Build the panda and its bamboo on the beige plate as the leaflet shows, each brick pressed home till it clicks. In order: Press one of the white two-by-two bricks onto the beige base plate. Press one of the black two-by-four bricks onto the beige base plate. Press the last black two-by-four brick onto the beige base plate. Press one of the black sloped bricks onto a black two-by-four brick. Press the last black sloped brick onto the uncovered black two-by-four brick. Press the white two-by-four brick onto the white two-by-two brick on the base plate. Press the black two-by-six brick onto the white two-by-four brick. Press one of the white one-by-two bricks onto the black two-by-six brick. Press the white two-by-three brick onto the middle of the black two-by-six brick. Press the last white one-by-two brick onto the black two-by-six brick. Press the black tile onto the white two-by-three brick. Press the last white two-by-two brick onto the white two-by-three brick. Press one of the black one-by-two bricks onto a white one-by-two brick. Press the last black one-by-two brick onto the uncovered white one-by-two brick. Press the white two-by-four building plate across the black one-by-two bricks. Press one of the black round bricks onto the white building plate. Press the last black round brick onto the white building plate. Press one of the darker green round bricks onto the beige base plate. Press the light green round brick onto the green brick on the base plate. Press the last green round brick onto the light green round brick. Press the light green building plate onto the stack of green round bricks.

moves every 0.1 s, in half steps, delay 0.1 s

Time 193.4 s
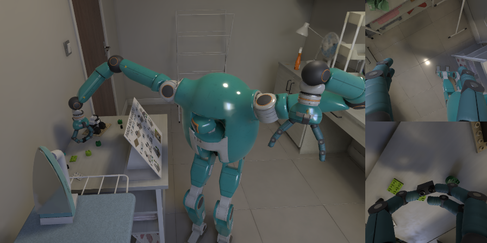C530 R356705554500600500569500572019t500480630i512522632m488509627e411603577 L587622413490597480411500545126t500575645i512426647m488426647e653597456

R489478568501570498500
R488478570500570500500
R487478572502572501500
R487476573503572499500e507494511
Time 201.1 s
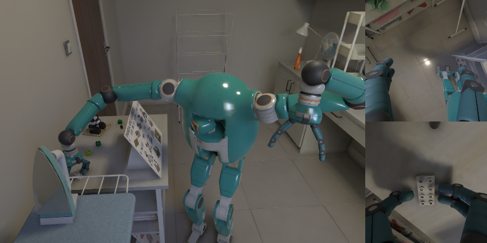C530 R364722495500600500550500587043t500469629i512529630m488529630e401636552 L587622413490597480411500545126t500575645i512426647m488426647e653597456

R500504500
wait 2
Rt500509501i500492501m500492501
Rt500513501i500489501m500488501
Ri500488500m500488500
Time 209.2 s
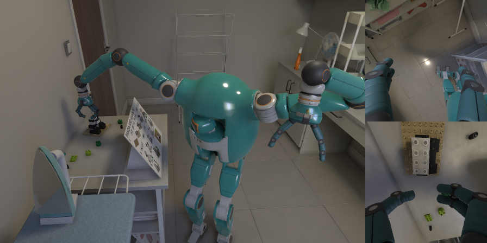C530 R352688584500600499600500491039t500471629i512527630m488527630e417594581 L587622413490597480411500545126t500575645i512426647m488426647e653597456

R493492384500470500500
R494500382500468500500
R494512382500468500500
R493526384500468500500
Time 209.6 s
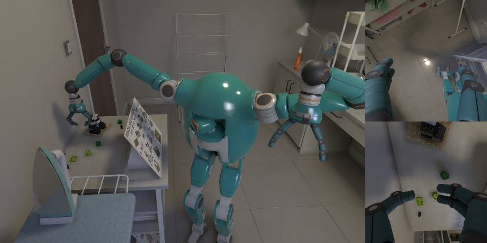C530 R350688562500600500599500511039t500471629i512527630m488527630e415595579 L587622413490597480411500545126t500575645i512426647m488426647e653597456

R493538386498468499500
R493548391497468501500
R493552393499468502500
R495554393499470502500
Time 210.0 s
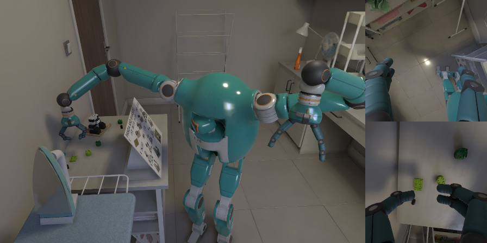C530 R349697538500600500594500534039t500471629i512527630m488527630e408607574 L587622413490597480411500545126t500575645i512426647m488426647e653597456

R493554397500476500500
R493550403500480500500
R496538423499484502500
R498526449499490502500
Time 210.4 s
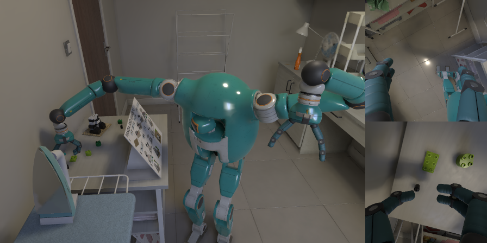C530 R347708516501600500586499550039t500471629i512527630m488527630e402625562 L586622413490597480411500545126t500575645i512426647m488426647e653597456

R498514474
R499508489
R501502498500500500500
R500500500
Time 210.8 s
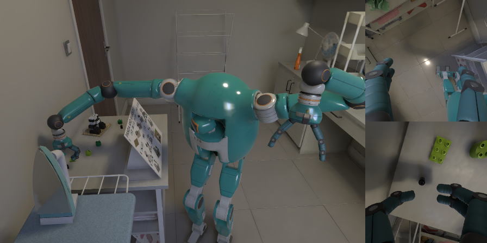C530 R347710511500600500585500553039t500471629i512527630m488527630e401630556 L587622413490597480411500545126t500575645i512426647m488426647e653597456

hold
hold
R487520500t500506500i500496500m500496500
R477538501t500507500m500495500
R484548499i500495500
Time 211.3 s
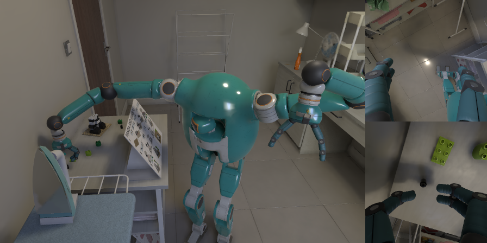C530 R344714511501600500585500553032t500475629i512524630m488524630e401634553 L587622413490597480411500545126t500575645i512426647m488426647e653597456

R492544499i500495500m500495500
R497528501m500496500
Rt500501500
Rt500498500i500500501m500499500
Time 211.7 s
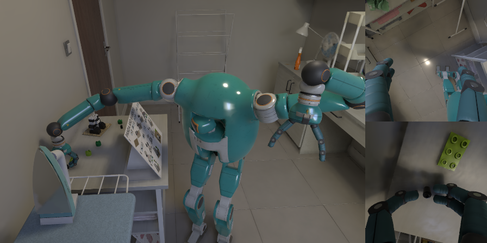C530 R343720511500600500585500553025t500478629i512520630m488520630e402639550 L587622413490597480411500545126t500575645i512426647m488426647e653597456

R500500500t500501499i500498499m500498499
Rt500503500i500496500m500496500
Rt500505500i500495500m500496500
Rt500505501i500496501m500496501
Ri500495500m500496500
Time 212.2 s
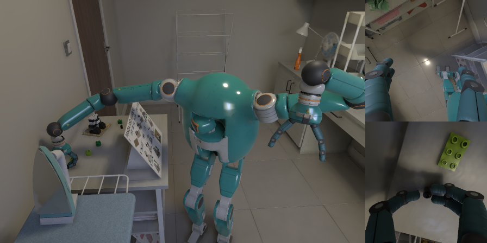C530 R343720511500600500585500553016t500482629i512515631m488516630e402639551 L587622413490597480411500545126t500575645i512426647m488426647e653597456

Rt500503500i500495500m500495500
Rt500504500i500495500m500495500
Rt500504500i500495500m500495500
Rt500501500i500495500m500495500
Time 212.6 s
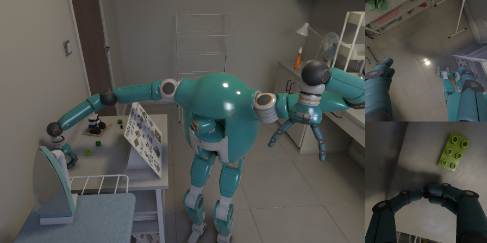C530 R343720511500600500585500553008t500485630i512511631m488511631e402639551 L587622413490597480411500545126t500575645i512426647m488426647e653597456

Rt500500499i500499499m500499499
Rt500503497i500498498m500498498
Rt500506496i500497497m500497497
hold
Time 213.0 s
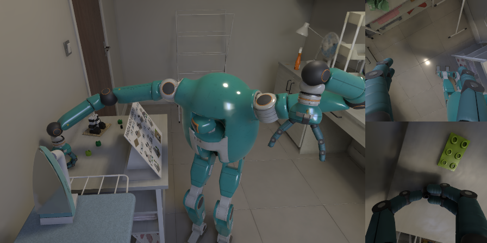C530 R343720511500600500585500553007t500486629i512509630m488510630e402638551 L587622413490597480411500545126t500575645i512426647m488426647e653597456

R499496502t500506498i500496498m500496498
R500478513t500505498
R501458530500504500500m500495498
R504446560500512500500i500495498e502434558
